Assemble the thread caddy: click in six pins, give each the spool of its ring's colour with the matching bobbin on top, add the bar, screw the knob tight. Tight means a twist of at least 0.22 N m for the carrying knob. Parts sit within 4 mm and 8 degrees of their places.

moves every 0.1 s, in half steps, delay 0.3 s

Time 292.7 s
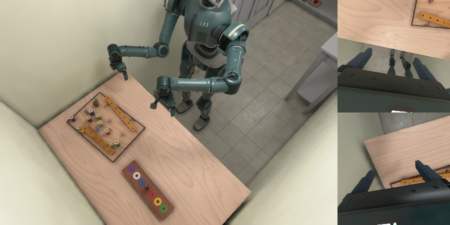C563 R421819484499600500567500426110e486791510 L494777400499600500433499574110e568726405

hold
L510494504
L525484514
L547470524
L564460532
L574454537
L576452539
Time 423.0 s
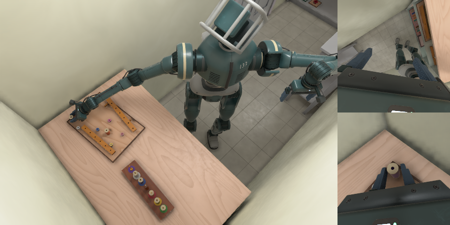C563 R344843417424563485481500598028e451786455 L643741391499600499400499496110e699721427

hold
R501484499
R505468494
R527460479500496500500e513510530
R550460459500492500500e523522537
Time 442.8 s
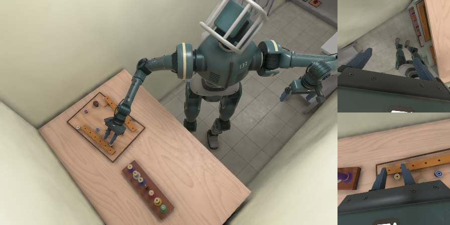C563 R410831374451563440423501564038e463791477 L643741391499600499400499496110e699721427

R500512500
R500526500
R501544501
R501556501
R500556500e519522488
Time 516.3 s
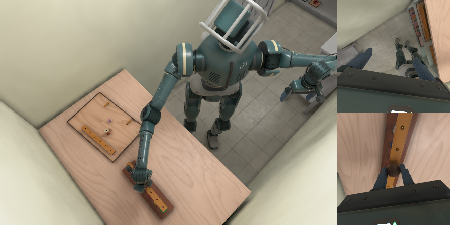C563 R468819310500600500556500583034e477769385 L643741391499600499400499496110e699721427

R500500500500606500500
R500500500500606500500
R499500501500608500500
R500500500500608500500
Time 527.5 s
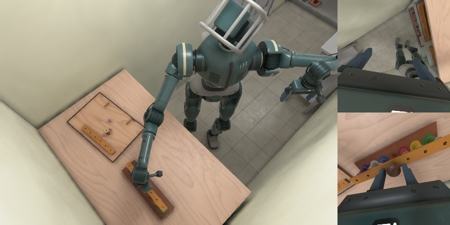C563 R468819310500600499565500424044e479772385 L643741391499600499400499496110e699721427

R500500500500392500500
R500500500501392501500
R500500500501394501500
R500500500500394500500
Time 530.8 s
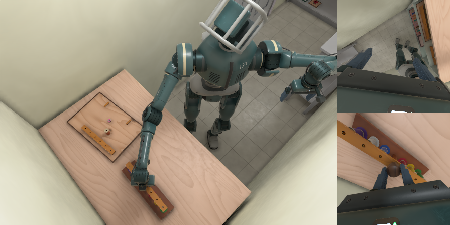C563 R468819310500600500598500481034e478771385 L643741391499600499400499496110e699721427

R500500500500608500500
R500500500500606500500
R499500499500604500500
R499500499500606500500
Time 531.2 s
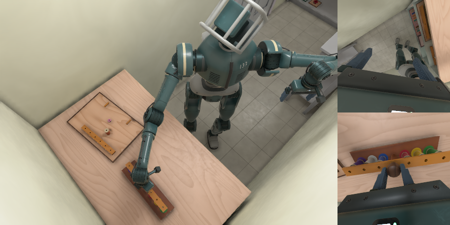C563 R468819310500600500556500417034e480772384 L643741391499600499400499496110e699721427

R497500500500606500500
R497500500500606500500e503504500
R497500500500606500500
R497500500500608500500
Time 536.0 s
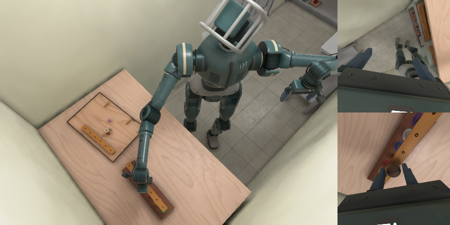C563 R468820310500600500501500600044e476768385 L643741391499600499400499496110e699721427

hold
hold
R500500500500504500500
R500500500500522500492
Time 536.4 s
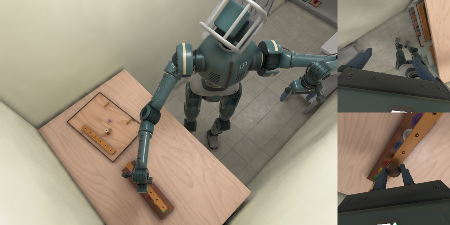C563 R468820310500600500500500600034e476768385 L643741391499600499400499496110e699721427

R500500500500546500500
R500500500500574500500
R500500500500594500500e500500500
R500500500500604500500
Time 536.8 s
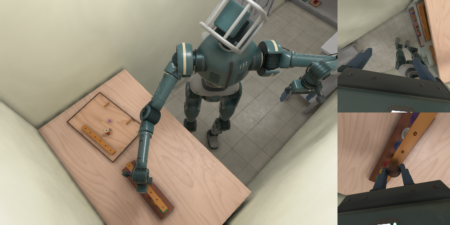C563 R468820310500600500517500599034e476768385 L643741391499600499400499496110e699721427

R500500500500606500500
R500500500500606500500
R500500500500608500500
R500500500500606500500
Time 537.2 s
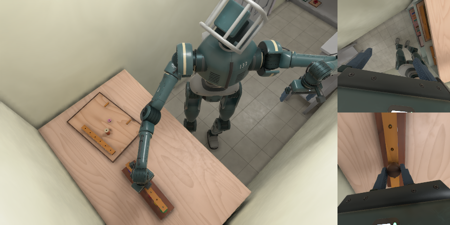C563 R468820310500600500578500563034e476769385 L643741391499600499400499496110e699721427

R500500500500606500500
R500500500500606500500
R500500500500606500500
R500500500500606500500
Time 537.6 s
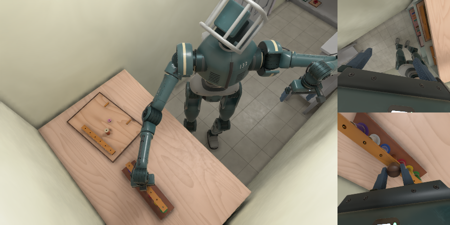C563 R468820310500600500600500490034e478770385 L643741391499600499400499496110e699721427

R500500500500608500500
R500500500500606500500
R500500500500606500500
R500500500500608500500
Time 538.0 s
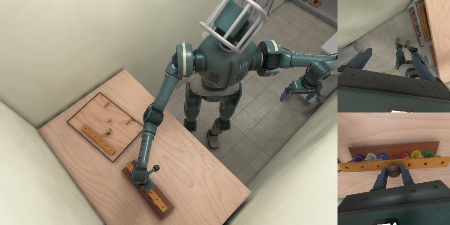C563 R468820310500600500564500423034e480772384 L643741391499600499400499496110e699721427

R500500500500608500500
R500500500500606500500e505502497
R500500500500606500500
R497500500500606500500
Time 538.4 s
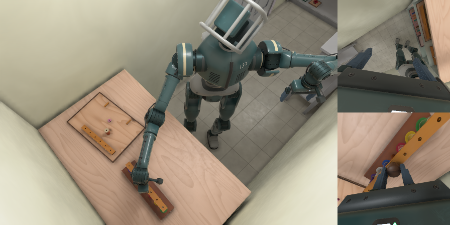C563 R468820310500600499492499400034e482773384 L643741391499600499400499496110e699721427

R497500500500608500500
R497500500500606500500
R500500500500604500500
R500500500500586500500
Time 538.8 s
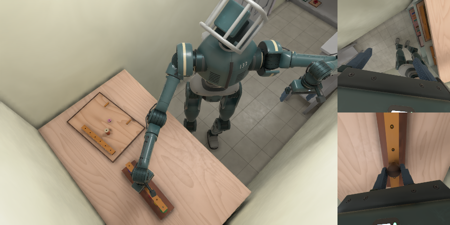C563 R468820310500600500425499434034e484774383 L643741391499600499400499496110e699721427

R497500500500562500500
R497500500500534500500
hold
hold
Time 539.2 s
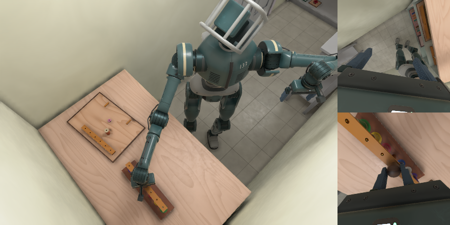C563 R468820310500600500400500490034e487775383 L643741391499600499400499496110e699721427

R497500500500498500510
hold
R500500500
hold
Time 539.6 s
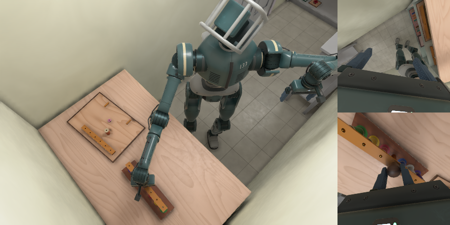C563 R468820310499600500400499496037e487775383 L643741391499600499400499496110e699721427

R503500500500496500500
R500500500500478500500
R500500500500456500500
R500500500500428500500
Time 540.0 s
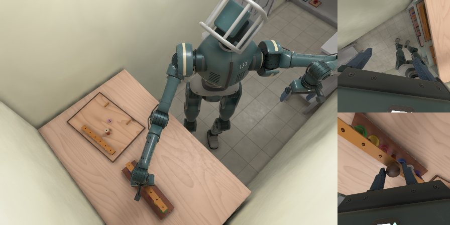C563 R468820310499600500400499495044e487775383 L643741391499600499400499496110e699721427

R500500500500406500500
R500500500501396499500
R500500500501394499500e482490502
R500500500500392500500
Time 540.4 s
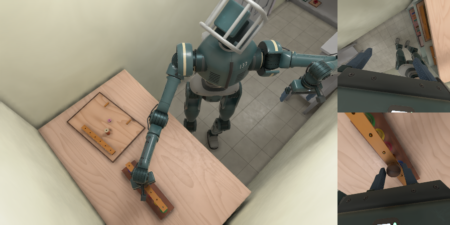C563 R468820310499600500414499449044e485775383 L643741391499600499400499496110e699721427

R500500500500394500500
R500498500500394500500
R500498500500394500500
R501500499500394500500
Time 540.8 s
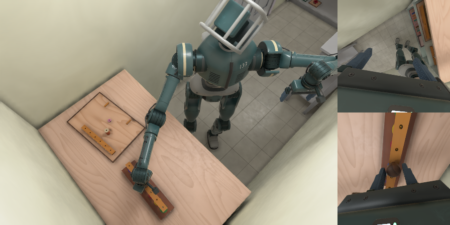C563 R468820310500600500475500403044e482773384 L643741391499600499400499496110e699721427

R500500500500394500500
R500500500501394499500
R500500500501394499500
R500500500500394500500
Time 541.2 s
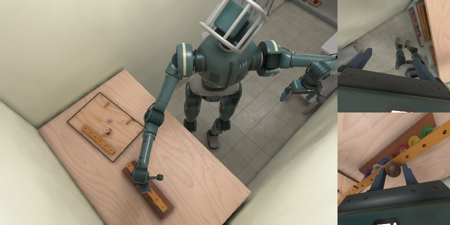C563 R468820310499600500550500413044e480772384 L643741391499600499400499496110e699721427

R500500500500392500500
R500500500500394500500
R500500500500394500500
R500500500500394500500
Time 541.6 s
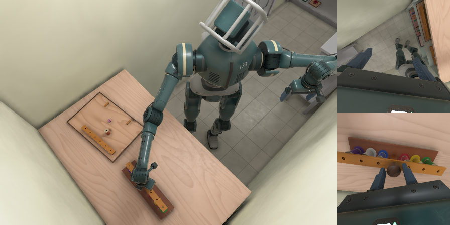C563 R468820310500600500596500473044e479771385 L643741391499600499400499496110e699721427

R500500500500394500500
R500500500500394500500
R500500500500394500500
R500500500500394500500
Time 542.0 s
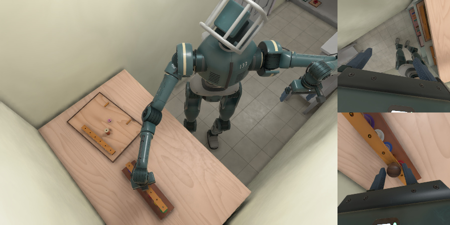C563 R468820310500600500588501548044e477770385 L643741391499600499400499496110e699721427

R500500500501398499500
R500500500500416500500
R500500500500438500500
R500500500500466500500
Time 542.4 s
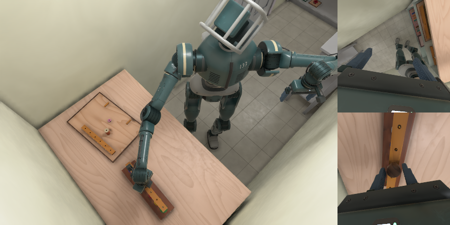C563 R468820310500600500529500596044e476768385 L643741391499600499400499496110e699721427

hold
hold
R500500500500500500483
hold
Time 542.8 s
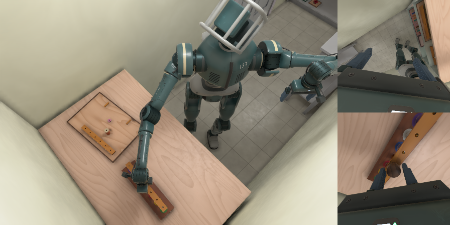C563 R468820310500600500501500600044e475768385 L643741391499600499400499496110e699721427

hold
hold
R500500500500504500500
R500500500500524500500
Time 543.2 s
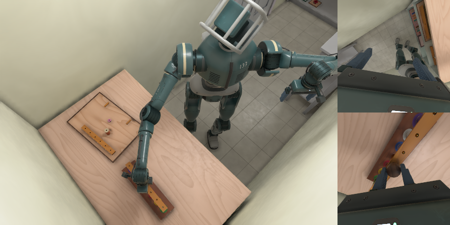C563 R468820310500600500501500600034e475768385 L643741391499600499400499496110e699721427

R500500500500548500492e499498501
R500500500500576500500
R500500500500598500500
R500500500500610500500
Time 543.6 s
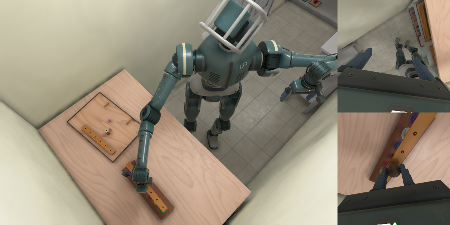C563 R468820310500600500518500598034e475768385 L643741391499600499400499496110e699721427

R500500500500612500500
R500500500500612500500
R500500500500612500500
R500500500500612500500
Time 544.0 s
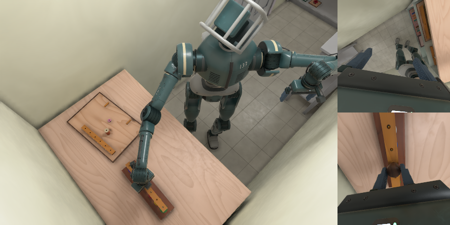C563 R468820310500600500581500559034e477769385 L643741391499600499400499496110e699721427

R500500500500614500500
R500500500500614500500
R500500500500612500500
R500500500500612500500
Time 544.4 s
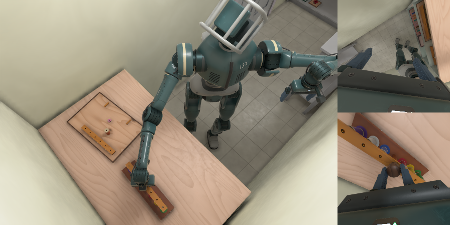C563 R468820310500600500598500482034e478771385 L643741391499600499400499496110e699721427

R500500500500608500500e504502498
R500500500500584500500
R500500500500556500500
R500500500500542500500
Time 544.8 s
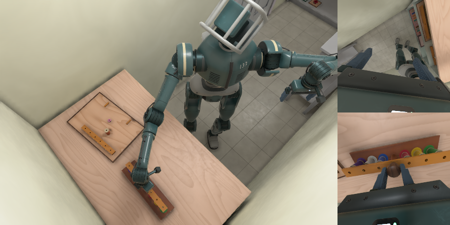C563 R468820310500600500555500416034e480772384 L643741391499600499400499496110e699721427

R500500500500538500500
R500500500500538500500
R500500500500538500500
R500500500500538500500
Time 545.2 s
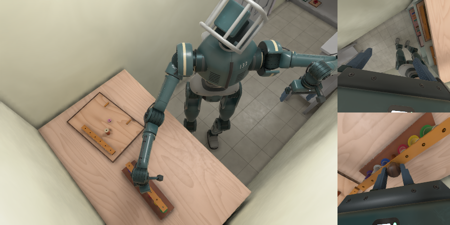C563 R468820310500600500522500402034e481773384 L643741391499600499400499496110e699721427

R499500499500540500500
R499500499500540500500
R500500500500538500500
R499500501500538500500
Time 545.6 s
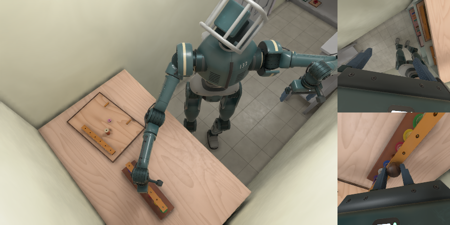C563 R468820310500600500493500400034e482773384 L643741391499600499400499496110e699721427

R499500501500538500500
R500500500500494500500
hold
hold
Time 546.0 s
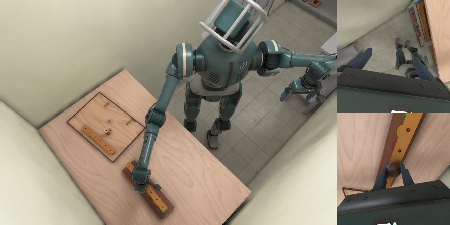C563 R468820310500600499467500405034e483774384 L643741391499600499400499496110e699721427

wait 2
R500500500500500500500
R500498500500506500500
R500498500500510500500
R500498500500510500500
R500498500500508500500
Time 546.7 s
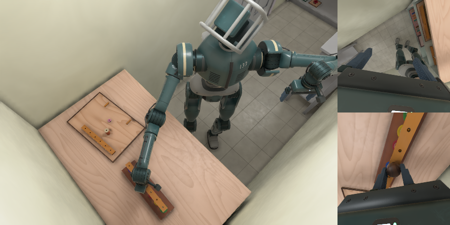C563 R468820310500600499475499403034e483773384 L643741391499600499400499496110e699721427

hold
hold
hold
hold
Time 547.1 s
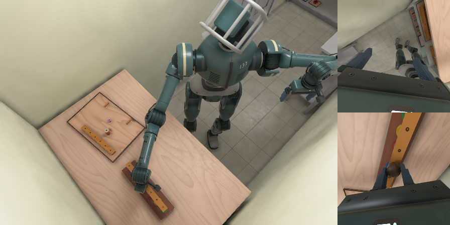C563 R468820310500600500471500404034e483774384 L643741391499600499400499496110e699721427

R501498499
hold
hold
R501498499500502500522
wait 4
